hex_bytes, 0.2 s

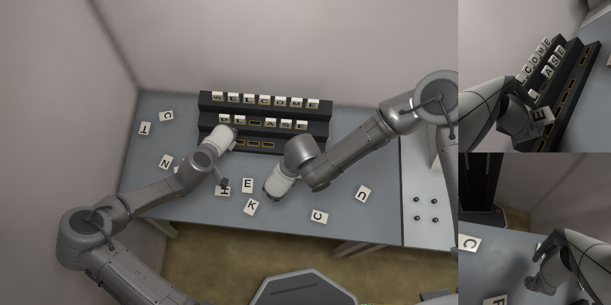R 92 1140 312, 8 95 29, -65 28 -71, 19, tips 15 26 134, 16 76 135, 7 47 80, -11 43 71. L -73 1127 460, -3 94 33, -58 25 -78, 16, tips 15 -28 134, 16 -72 135, 7 -48 69, -11 -45 61. Base. Camera 2088, -5 94 35, 100 6 0

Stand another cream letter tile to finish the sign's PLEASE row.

A4A8238677049DF5EFD0980080080080080080080080080080080080088564D7799265F9AB5FAD7FA83280E7FD7CE8128017F37F57F97F47F6800800800
